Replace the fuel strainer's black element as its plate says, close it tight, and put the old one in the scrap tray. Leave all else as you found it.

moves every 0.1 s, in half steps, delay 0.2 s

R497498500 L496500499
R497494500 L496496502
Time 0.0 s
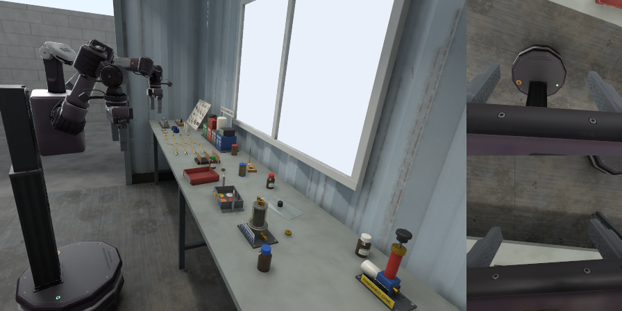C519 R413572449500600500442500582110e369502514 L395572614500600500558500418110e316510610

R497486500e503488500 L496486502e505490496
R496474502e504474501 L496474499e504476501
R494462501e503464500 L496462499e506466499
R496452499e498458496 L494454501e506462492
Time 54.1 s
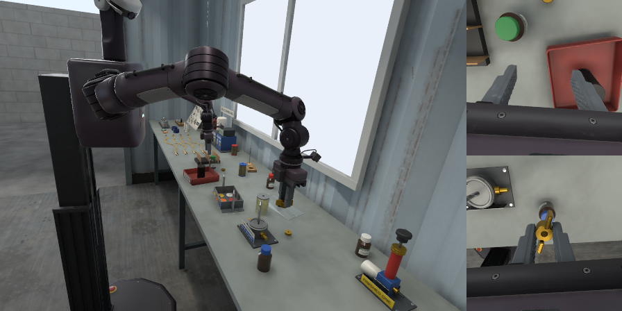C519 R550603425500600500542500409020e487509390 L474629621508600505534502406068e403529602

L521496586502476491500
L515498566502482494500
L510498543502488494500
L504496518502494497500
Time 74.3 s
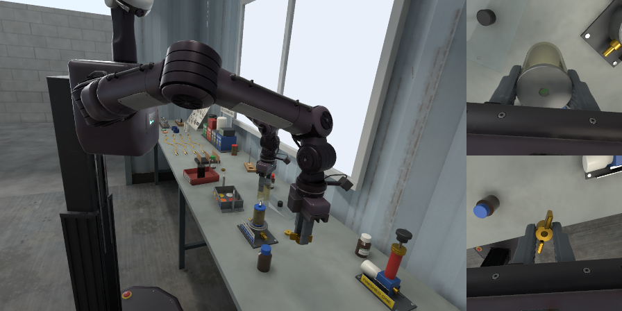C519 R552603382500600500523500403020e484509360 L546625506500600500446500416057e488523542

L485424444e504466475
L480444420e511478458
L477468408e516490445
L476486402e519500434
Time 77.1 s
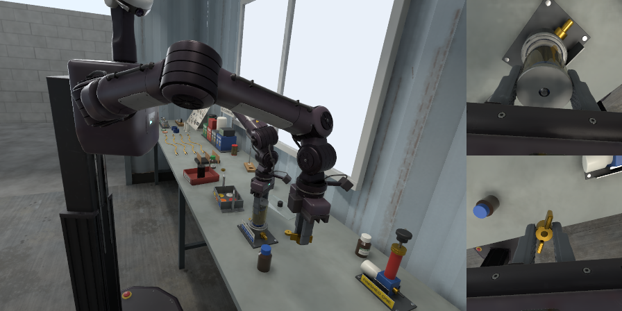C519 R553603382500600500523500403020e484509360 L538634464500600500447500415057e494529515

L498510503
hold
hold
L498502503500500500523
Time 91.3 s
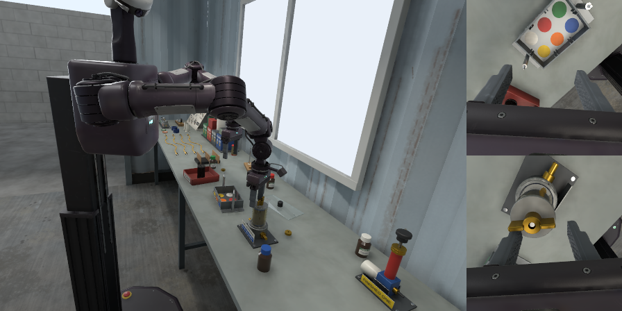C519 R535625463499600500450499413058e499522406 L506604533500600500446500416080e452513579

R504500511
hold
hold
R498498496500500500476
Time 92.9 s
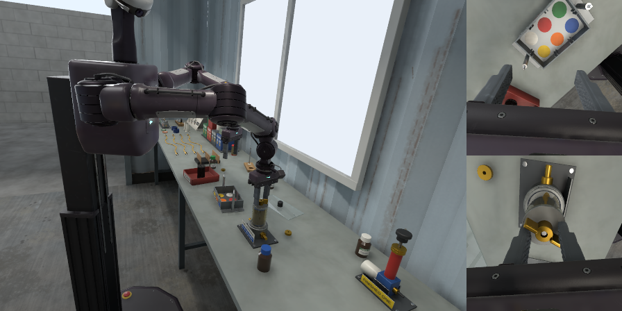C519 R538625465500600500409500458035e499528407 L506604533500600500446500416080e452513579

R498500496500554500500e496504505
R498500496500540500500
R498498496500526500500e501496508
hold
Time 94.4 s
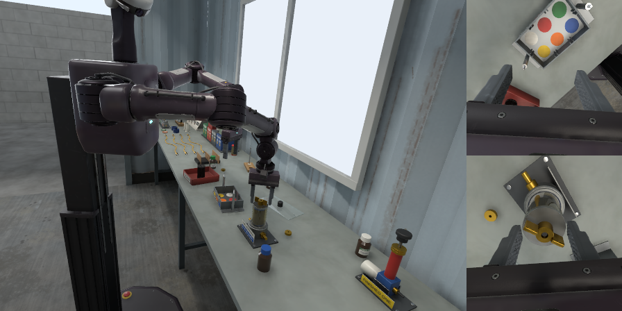C519 R538625464500600500401500510058e499529406 L506604533500600500446500416080e453513579

R496468499
R497448498e500470497
R495436496e496448502
R482428497e494438495
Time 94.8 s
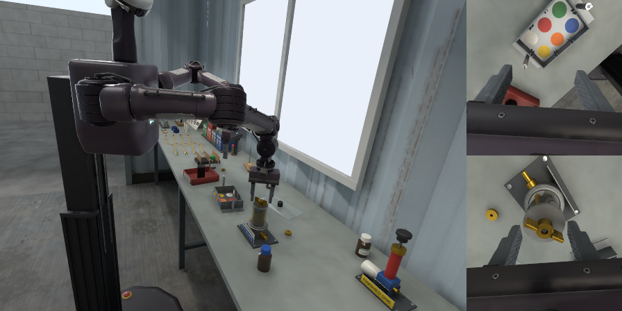C519 R538621465500600500401500511058e499525406 L506604533500600500446500416080e452513579

R464424495e491436486
R455432496e488438483
R456452495e488454489
R468474496
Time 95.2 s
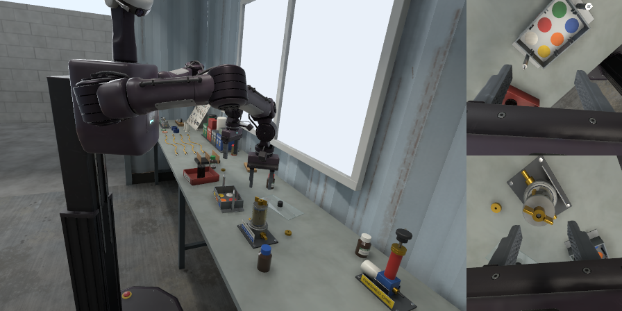C519 R531603464500600500401500510058e497510402 L506604533500600500446500416080e452513579

hold
R497498498
hold
hold
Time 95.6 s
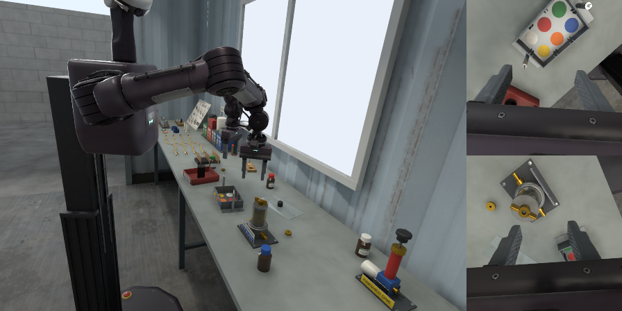C519 R528600464500600500401500511058e496507400 L506604533500600500446500416080e453513579

hold
hold
R495500496
hold
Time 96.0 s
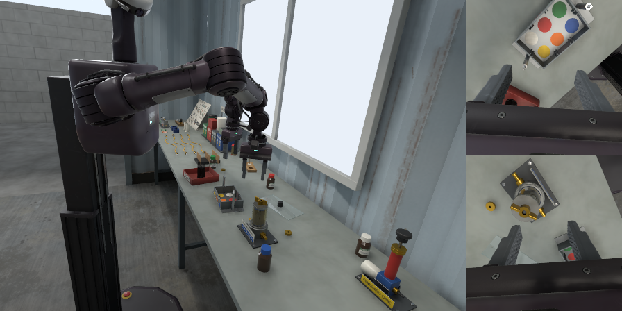C519 R528600464500600500401500510058e496507400 L506604533500600500446500416080e453513579

hold
hold
hold
hold
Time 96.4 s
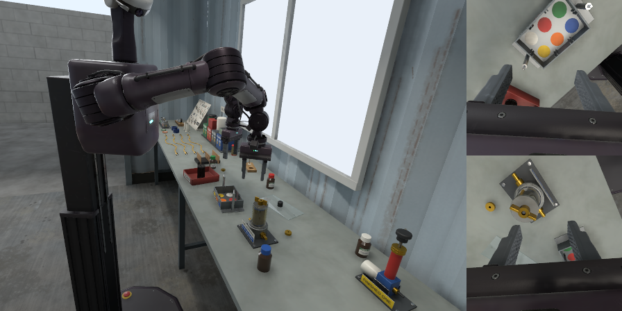C519 R527600464500600500401500510058e496507400 L506604533500600500446500416080e453513579

hold
hold
hold
hold
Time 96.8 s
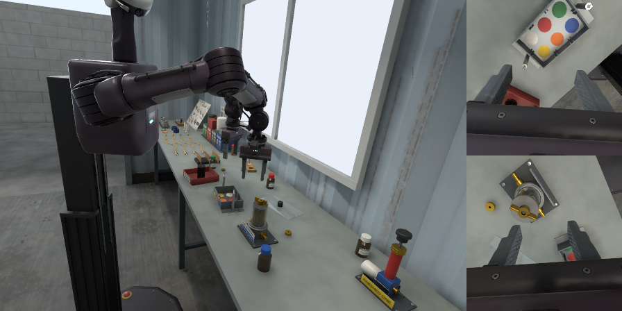C519 R527600464500600500401500510058e496507400 L506604533500600500446500416080e453513579

hold
hold
hold
hold
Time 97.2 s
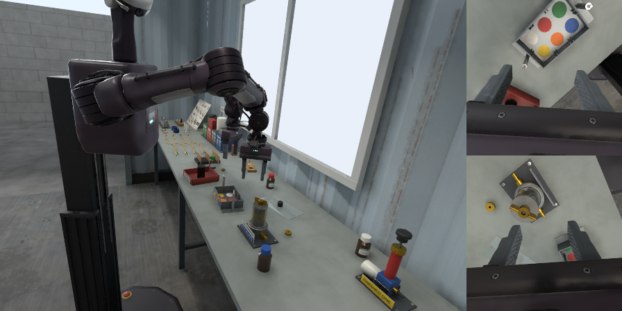C519 R527600464500600500401500510058e496507400 L506604533500600500446500416080e453513579

done
